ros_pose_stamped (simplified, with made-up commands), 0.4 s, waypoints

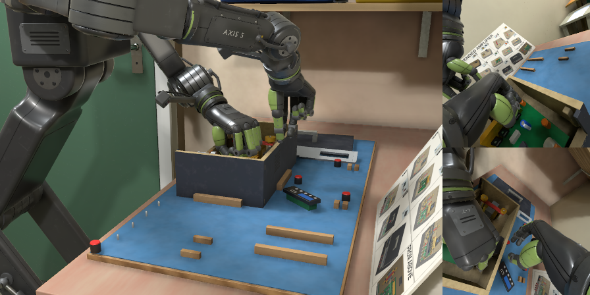R 501 -139 137, 0 0 -100, 26 96 0, 24, tips 15 28 124, 24 66 126, 7 66 125, -10 40 66, -21 39 60. L 420 -177 71, 25 -23 -94, -71 62 -34, 0, tips 21 -44 81, 17 -48 125, 6 -44 75, -10 -40 66, -22 -38 60. Base. Camera 532 -1081 390, -16 94 -29, 99 16 -1
right_pose: {position: {x: 0.5014, y: -0.1389, z: 0.1367}, orientation: {x: 0.133, y: 0.991, z: 0.001, w: 0.002}}
right_gripper: {position: 0.0236}
right_thumb: {thumb_x: 0.0147, thumb_y: 0.0276, thumb_z: 0.1244}
right_index: {index_x: 0.0241, index_y: 0.0663, index_z: 0.1258}
right_middle: {middle_x: 0.0066, middle_y: 0.0660, middle_z: 0.1249}
right_ring: {ring_x: -0.0102, ring_y: 0.0399, ring_z: 0.0660}
right_little: {little_x: -0.0215, little_y: 0.0393, little_z: 0.0595}
left_pose: {position: {x: 0.4198, y: -0.1774, z: 0.0709}, orientation: {x: -0.406, y: 0.898, z: -0.157, w: 0.069}}
left_gripper: {position: 0.0000}
left_thumb: {thumb_x: 0.0210, thumb_y: -0.0439, thumb_z: 0.0806}
left_index: {index_x: 0.0172, index_y: -0.0479, index_z: 0.1246}
left_middle: {middle_x: 0.0057, middle_y: -0.0436, middle_z: 0.0747}
left_ring: {ring_x: -0.0100, ring_y: -0.0399, ring_z: 0.0664}
left_little: {little_x: -0.0221, little_y: -0.0384, little_z: 0.0602}
base: {forward: 0.0000, left: 0.0000, turn_left: 0.000}

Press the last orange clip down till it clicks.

right_pose: {position: {x: 0.5015, y: -0.1390, z: 0.1364}, orientation: {x: 0.133, y: 0.991, z: 0.001, w: 0.001}}
right_gripper: {position: 0.0240}
right_thumb: {thumb_x: 0.0149, thumb_y: 0.0279, thumb_z: 0.1244}
right_index: {index_x: 0.0240, index_y: 0.0664, index_z: 0.1259}
right_middle: {middle_x: 0.0066, middle_y: 0.0661, middle_z: 0.1249}
right_ring: {ring_x: -0.0098, ring_y: 0.0400, ring_z: 0.0655}
right_little: {little_x: -0.0212, little_y: 0.0393, little_z: 0.0595}
left_pose: {position: {x: 0.4166, y: -0.1697, z: 0.0455}, orientation: {x: -0.408, y: 0.898, z: -0.150, w: 0.067}}
left_thumb: {thumb_x: 0.0209, thumb_y: -0.0440, thumb_z: 0.0806}
left_index: {index_x: 0.0172, index_y: -0.0468, index_z: 0.1245}
left_middle: {middle_x: 0.0057, middle_y: -0.0436, middle_z: 0.0746}
left_ring: {ring_x: -0.0101, ring_y: -0.0399, ring_z: 0.0662}
left_little: {little_x: -0.0220, little_y: -0.0384, little_z: 0.0601}
base: {forward: -0.0001, left: 0.0000, turn_left: 0.000}
